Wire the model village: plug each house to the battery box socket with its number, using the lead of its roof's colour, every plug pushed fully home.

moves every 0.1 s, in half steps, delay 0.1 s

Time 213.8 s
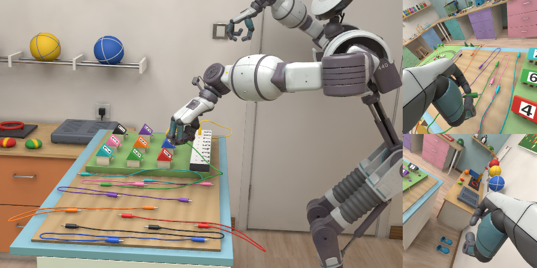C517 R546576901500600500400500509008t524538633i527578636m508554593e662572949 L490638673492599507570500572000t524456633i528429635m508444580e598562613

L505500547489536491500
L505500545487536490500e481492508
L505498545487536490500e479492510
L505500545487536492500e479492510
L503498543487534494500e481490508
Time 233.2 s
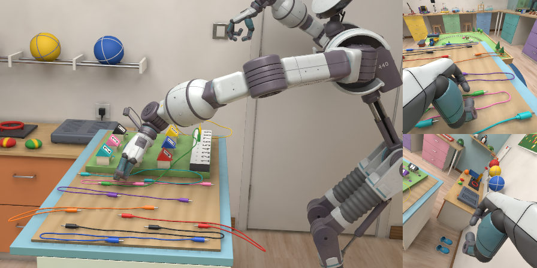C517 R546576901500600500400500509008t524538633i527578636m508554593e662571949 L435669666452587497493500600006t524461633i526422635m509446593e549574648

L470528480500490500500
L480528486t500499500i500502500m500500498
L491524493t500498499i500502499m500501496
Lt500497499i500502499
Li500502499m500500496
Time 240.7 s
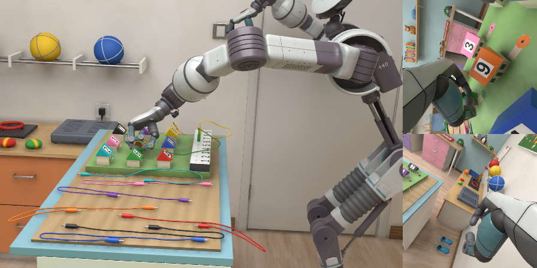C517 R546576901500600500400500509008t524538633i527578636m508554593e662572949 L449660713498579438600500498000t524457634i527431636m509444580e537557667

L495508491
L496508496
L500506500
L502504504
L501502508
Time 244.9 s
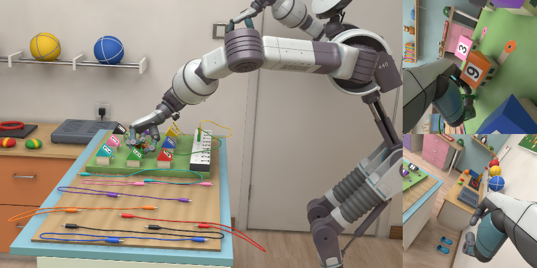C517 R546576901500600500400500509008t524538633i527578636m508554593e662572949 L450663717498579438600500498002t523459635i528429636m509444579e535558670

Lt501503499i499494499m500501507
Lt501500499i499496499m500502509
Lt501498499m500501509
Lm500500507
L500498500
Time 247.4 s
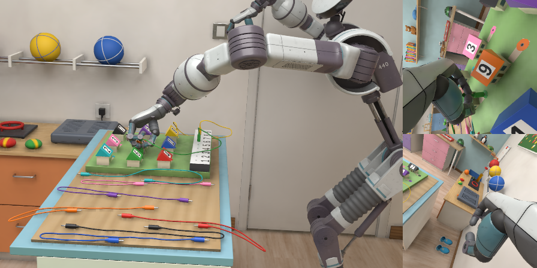C517 R546576901500600500400500509008t524538633i527578636m508554593e662572949 L450657715498579438600501498000t523452634i528434636m509445593e537555667

L502522502t502489494i502511494m500501496
L502524500t503484492i503515491
L502526498t504484492m500500496
L504530498m500500496
L504534498m500500496
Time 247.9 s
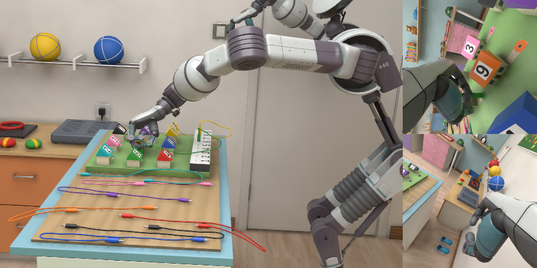C517 R546576901500600500400500509008t524538633i527578636m508554593e662572949 L450659715498579439600502498000t521449631i528435635m509446587e537556668

Lt505489495m500500496
L506534497498502496500m500500496
L506534497m500500496
hold
Lm500499497
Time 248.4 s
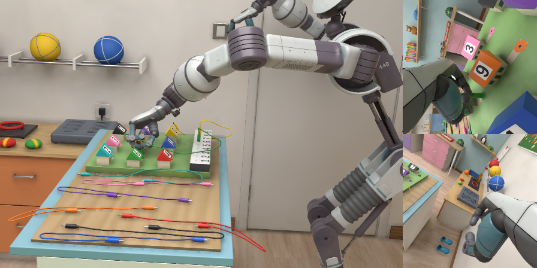C517 R546576901500600500400500509008t524538633i527578636m508554593e662572949 L450659716497579439600502498000t521448630i528435634m509446581e537556668

hold
L505534495
hold
L505538495
hold
L506532497
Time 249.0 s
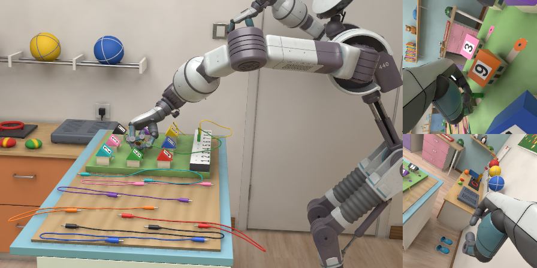C517 R546576901500600500400500509008t524538633i527578636m508554593e662572949 L450660715498579439600501498000t521448630i528435634m509445579e537557668

hold
hold
L506518499t505492497i502512494
L506506499t504501500i500501498m500500505
L506504499t503512502i498489500m500501511
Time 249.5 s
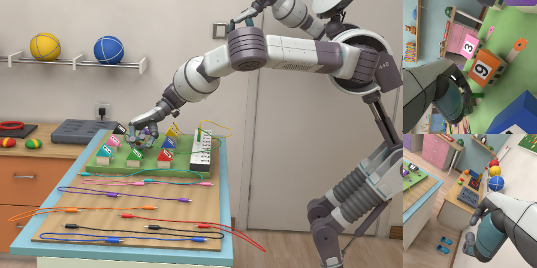C517 R546576901500600500400500509008t524538633i527578636m508554593e662572949 L450660715498579439600501498000t521449631i528434635m509445580e537556668

L506502499t503516503i498485501m499499510
L504494502t503516503i498484501m499499508
L501482506t501508502i499492501m500500503
L501472512t500502500i500498500m500500502
L500462514t500498500i500502500m500501502
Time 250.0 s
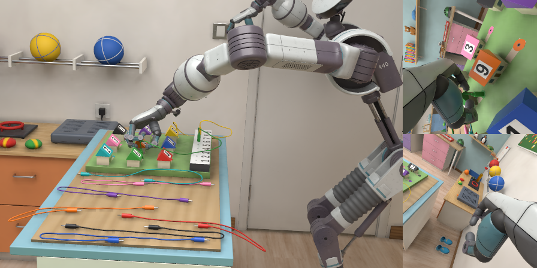C517 R546576901500600500400500509008t524538633i527578636m508554593e662572949 L451657716498579438600500497013t524465634i526418635m509445592e537554668

L499450510502496500500t500498499
L500438502506492501500t501494498i501506498m500501498e512476487
L508428485510486499500t500498500i500502500m501500500e521472472
L516424466514482500500t500496499i500504499m500500499e534474454
L534444435516476500500t500503501i500499501m500500502
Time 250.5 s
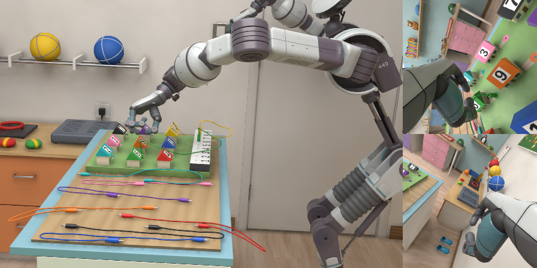C517 R546576901500600500400500509008t524538633i527578636m508554593e662571949 L452641715503583444600500506006t525461633i526423635m509446592e541547663

L548472413518474502500t500501500i500501500m500500501
L554490402522470503500t500501501i500499501
L552498399522468505500
L550502403522466505500
L549502411521468507500e574526422
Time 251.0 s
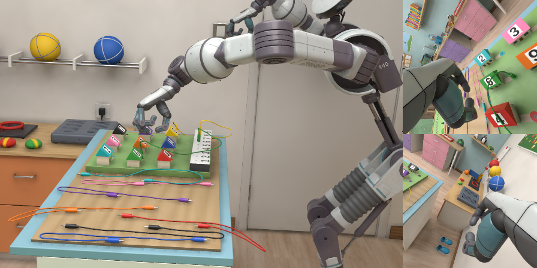C517 R546576901500600500400500509008t524538633i527578636m508554593e662572949 L465638692512592462595500531007t525461633i526422635m509446593e558548641

L548502415521468509500
L546506415521468509500
L544506417519468510500
L543508421519468510500
L545508423519468512500
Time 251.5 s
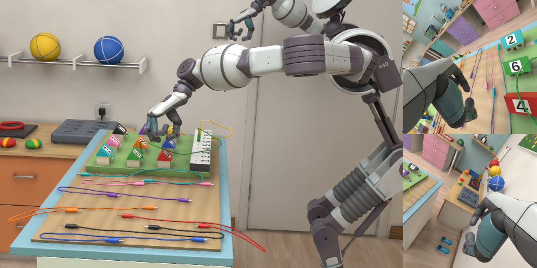C517 R546576901500600500400500509008t524538633i527578636m508554593e662572949 L477639672511598483583500556007t525461633i526422635m509446593e578555624

L543508422516468514500
L543510422516468514500
L543512424516468516500
L543512422514468516500
L543512422514468518500
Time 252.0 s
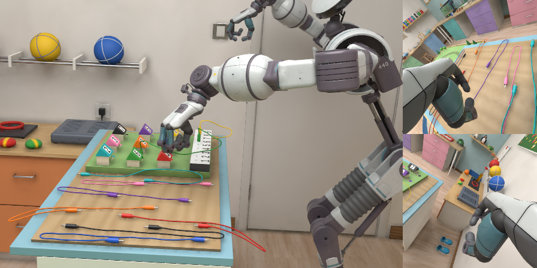C517 R546576901500600500400500509008t524538633i527578636m508554593e662572949 L488642654500600500564500577007t525461633i526422635m509446593e600563612

L543514422514468518500
L545516423512468520500
L547516423510468519500
L548516419508468519500
L548516417508468521500
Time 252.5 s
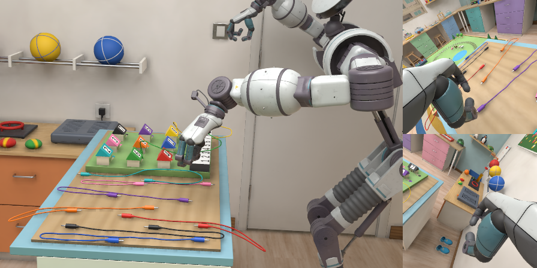C517 R546576901500600500400500509008t524538633i527578636m508554593e662572949 L498645634482598508540500592007t525461633i526422635m509446593e622573606

L548516413507468523500e590536490
L553516410505468523500e591532495
L555518406506468521500
L555524406504470521500
L551530407502472520500
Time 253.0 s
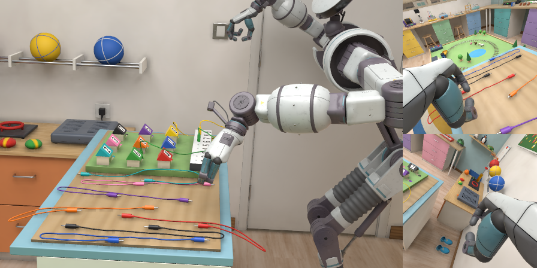C517 R546576901500600500400500509008t524538633i527578636m508554593e662572949 L510649611462592506513499599007t525461633i526422635m509446593e645582605

L545548423500476518500
L533560439500480514500e534512504
L521568462499486510500e508500501
L510564481
L505554495
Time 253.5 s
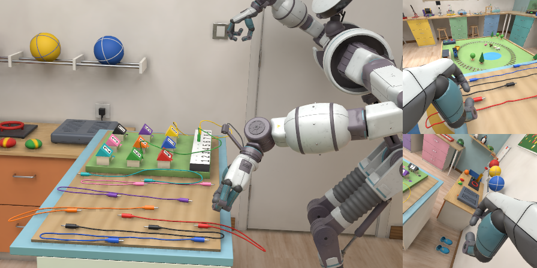C517 R546576901500600500400500509008t524538633i527578636m508554593e662571949 L518663598452587500499500600007t525461633i526422635m509446593e653585606

L502542498500498500500
L500522500
L500508500
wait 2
L487506494t500499500i500501500
L475512489t500497499i500503499m500500498
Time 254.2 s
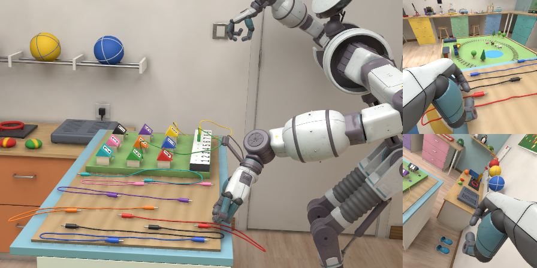C517 R546576901500600500400500509008t524538633i527578636m508554593e662571949 L518669597451587499498500600007t525461633i526422635m509446593e650585606

L467520486t500499500i500501500m499500500
L471524487t500497499i500502499m500500499
L483522492t499500500i500500501m500500501
L495518495
L500510500
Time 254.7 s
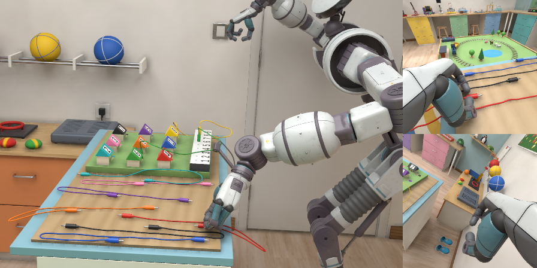C517 R546576901500600500400500509008t524538633i527578636m508554593e662571949 L512674594452588499498500600003t524459633i526424635m509446592e641582605

L500504500
hold
Lt500499500i500503499
Lt500496500i500506499
hold
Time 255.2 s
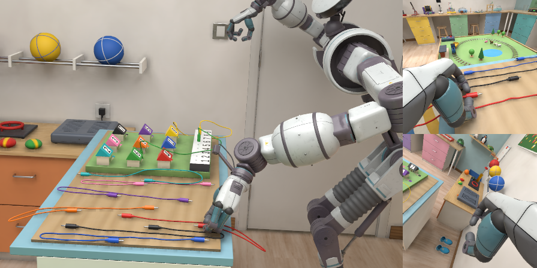C517 R546576901500600500400500509008t524538633i527578636m508554593e662571949 L512675594452587499498500600003t524459633i527425636m509446593e641582605

Lt500496500i500505500
Lt500501500i500501500
Lt501498499i501503499m500500498
Lt501497498i501503498m500501496
hold
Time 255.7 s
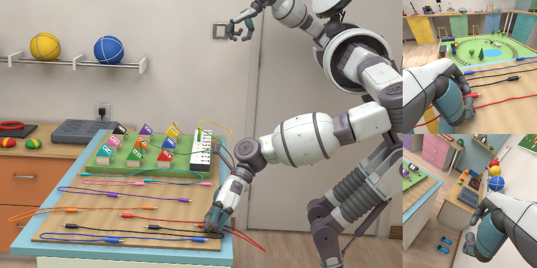C517 R546576901500600500400500509008t524538633i527578636m508554593e662571949 L512675594452587499498500600000t524457633i527429636m509446592e641582605

Li500503499m500500496
Lt500497499i500503499m500500496
Lm500500496
Lm500500496
L500498500t501495498i501505497m500500497
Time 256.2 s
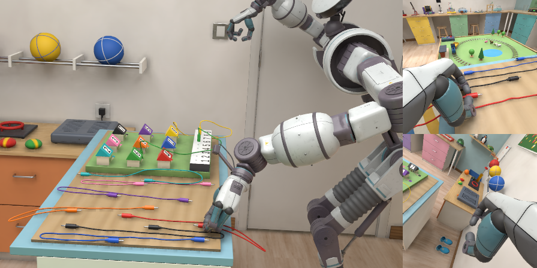C517 R546576901500600500400500509008t524538633i527578636m508554593e662571949 L512675594452587499498500600000t524457633i527430635m509447585e641582605

L500490500t501494498i501506497m500499497
L500482502t501493498i501507497
L500472504i501506497m500499498
L497462510500502500500t500496498i501504498m500499497e514500500
L494448517500504498500t500497498m500499498e514498500
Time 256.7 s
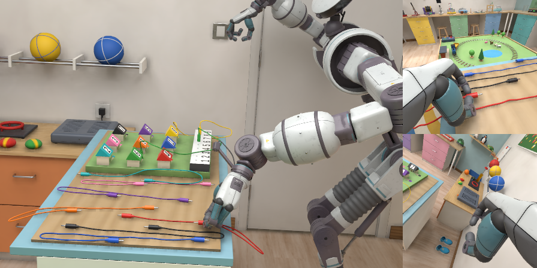C517 R546576901500600500400500509008t524538633i527578636m508554593e662571949 L512671595452587499498500600000t524456633i527430636m509445581e643583605

L490438531499510494500
L482426550499518488500m500500501
L478432568498524482500
L474444584499530478500t500496498
L471462589497532477500t501495498i501505498m500500499
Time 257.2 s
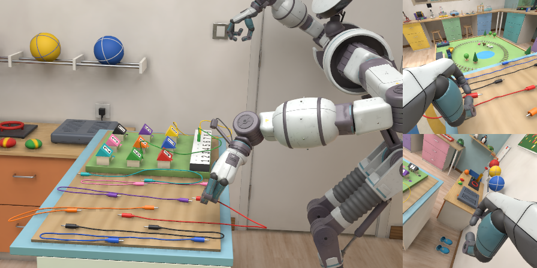C517 R546576901500600500400500509008t524538633i527578636m508554593e662572949 L508655607460592504512501599000t524457633i527430635m509445580e642582605

L470474587495534477500t501494497i501506497
L472480583495534477500t501495498i501505498
L473480579493532477500t500496498i500503498
L475480576493532477500
L475482576490532479500t500496499m500500501
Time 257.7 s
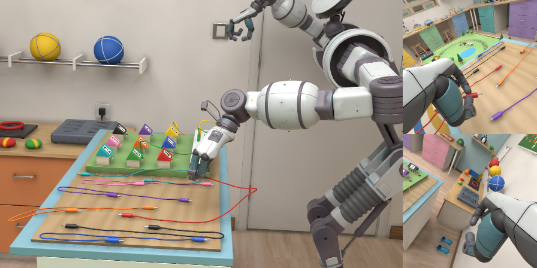C517 R546576901500600500400500509008t524538633i527578636m508554593e662572949 L502649628481598507539501592000t524456633i527430636m509445579e627575606

L478482572490532479500i501504498
L478482572488534479500
L476482570486534480500
L476484570486532482500e432470514
L478486570486532482500e431472518
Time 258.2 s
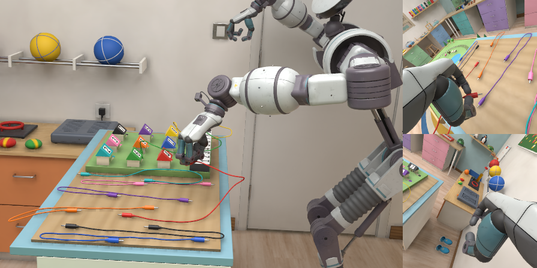C517 R546576901500600500400500509008t524538633i527578636m508554593e662572949 L497644646500600499564501577000t524456633i527430635m509445580e611567609

L478486570484532482500e429476522
L478484572484532484500
L478488572484532486500
L478488572481532488500
L477488574479532488500
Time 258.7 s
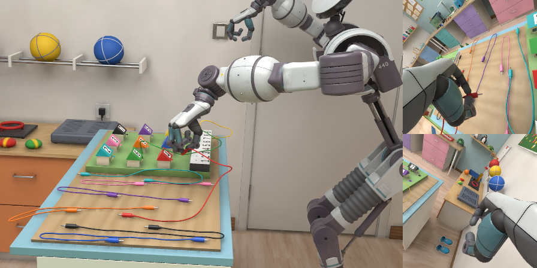C517 R546576901500600500400500509008t524538633i527578636m508554593e662571949 L492641663512598483583500556000t524456633i527430635m509445580e593560615

L477490576479532490500
L475490578479534490500
L477494580479534491500e426472550
L476494584479532491500e426478552
L475496590479532493500
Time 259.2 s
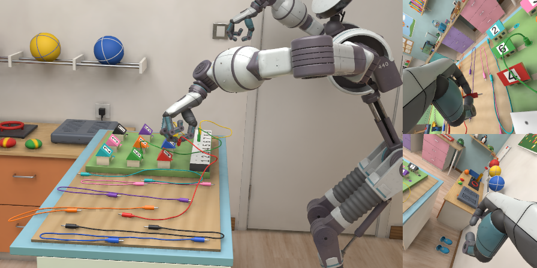C517 R546576901500600500400500509008t524538633i527578636m508554593e662572949 L486638681512591461595500530000t524456633i527430635m509445580e574553627

L471496595478532495500
L470504601478532497500
L470512605478530497500
L473530594482526500500e424500578
L480554570490516501500
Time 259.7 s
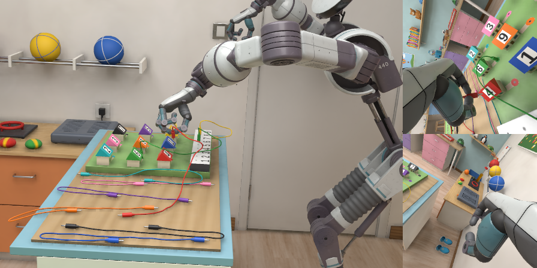C517 R546576901500600500400500509008t524538633i527578636m508554593e662571949 L478639705502581441600500503000t524456633i527430635m509445580e553547647

L489570539496508500500t500496498
L494570515
L498558504t501495497i501505497m500500499
L500546500t500497498i500503498
L500528500
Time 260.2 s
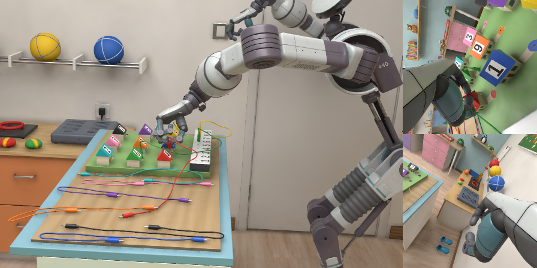C517 R546576901500600500400500509008t524538633i527578636m508554593e662571949 L476654713499579439600499498000t524456633i527430635m509445580e546554654

L500514500m500500501
hold
hold
hold
hold
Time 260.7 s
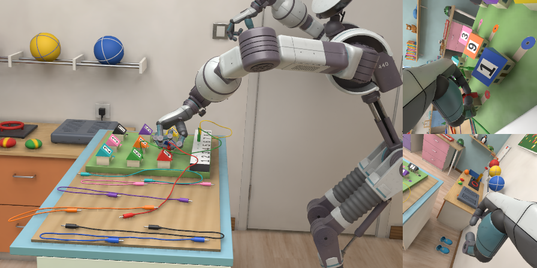C517 R546576901500600500400500509008t524538633i527578636m508554593e662571949 L476657713499579439600500498000t524456633i527430635m509445581e546555654

hold
L505508505
L509516507
L506520503
L498514496
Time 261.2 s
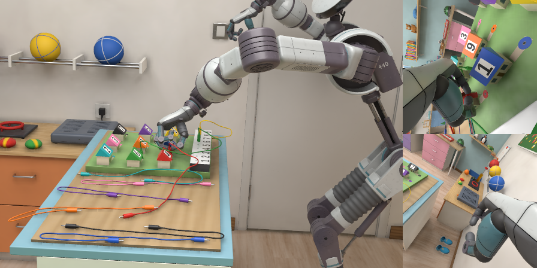C517 R546576901500600500400500509008t524538633i527578636m508554593e662571949 L477659714499579439600500498000t524456633i527430635m509445581e545556655

L495510493
L495508493
L496506496
L500506500
L502504504
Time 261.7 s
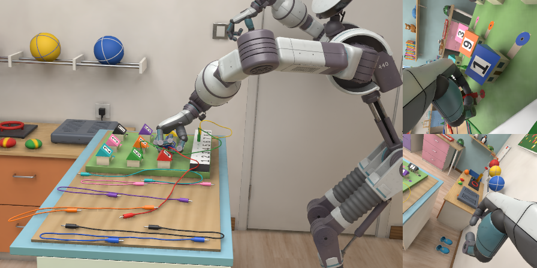C517 R546576901500600500400500509008t524538633i527578636m508554593e662571949 L476661712499579439600500498000t524456633i527430635m509445581e545557655

L503502506
L503500508e498506502
L503500508
L503500510
L503498512t501496499i501505498
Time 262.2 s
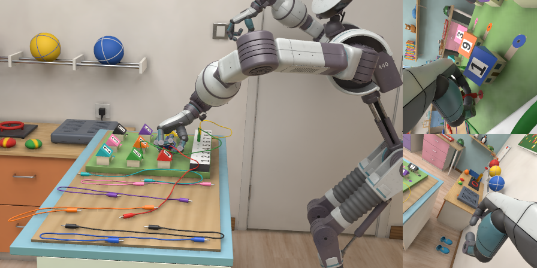C517 R546576901500600500400500509008t524538633i527578636m508554593e662572949 L477661714499579439600500498000t524456633i527429635m509445581e544558656

L502500514t501497499i501504499
L503500512
L501502508
hold
hold
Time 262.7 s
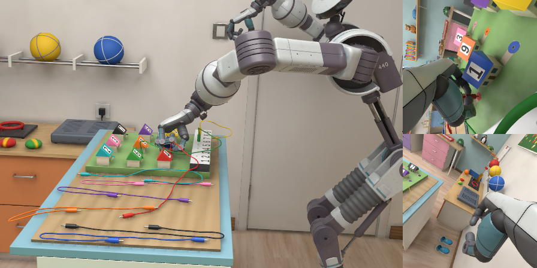C517 R546576901500600500400500509008t524538633i527578636m508554593e662572949 L477661717499579439600500498000t524456633i527429636m509445581e543558657

L500500500
hold
hold
Lt501494498i501507496m500500501
L500502500t502490496i502510494
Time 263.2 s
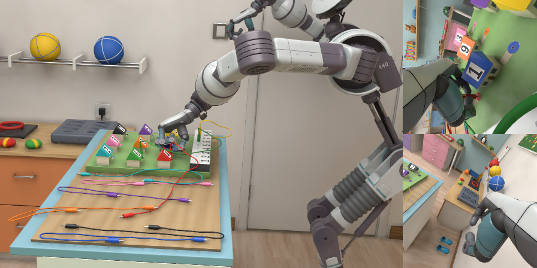C517 R546576901500600500400500509008t524538633i527578636m508554593e662572949 L477661717499579439600500498000t524456633i527429636m509445581e543558657

L500504500t502489495i502511493m500500499
L502508500i502512493
L502512500t502487494i502514492
L502514500t502484492i503516490m500500499
Lt503482491i504518489
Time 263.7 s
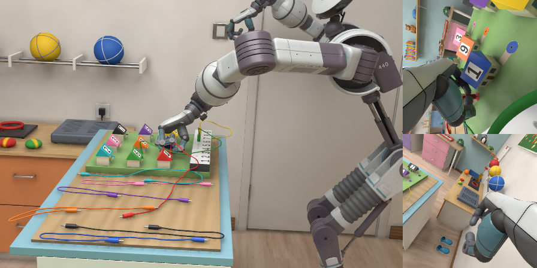C517 R546576901500600500400500509008t524538633i527578636m508554593e662572949 L477663717499579439600500498000t524456633i527429636m509445580e543558658

Lt503480490i504520487
L502504498t504478488i504522485m500499499
L502502498498500500500t504477487i505523484
hold
hold
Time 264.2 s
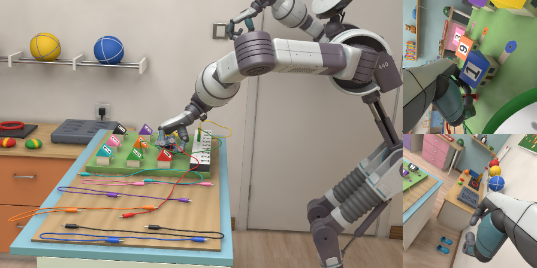C517 R546576901500600500400500509008t524538633i527578636m508554593e662572949 L477663717498579438600500498000t524456633i527429636m509444579e542558658

hold
Lt502488494i502513493
Lt500501500i500501500
L500500500i500499500
Lt500501500
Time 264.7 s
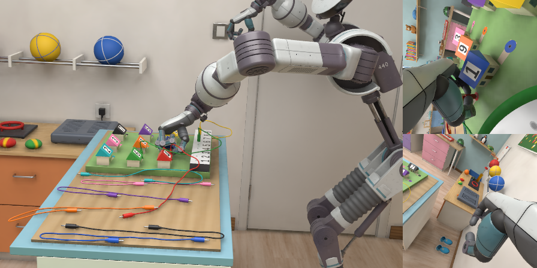C517 R546576901500600500400500509008t524538633i527578636m508554593e662572949 L478663717498579438600500498000t524456633i527429637m509444579e542558658

L500500500t500501500i500498500
Lt500502500i500498500
Lt500505500i500496500
Lt500504500i499496499m500501503
Lt500501500m500501507
Lm500500507
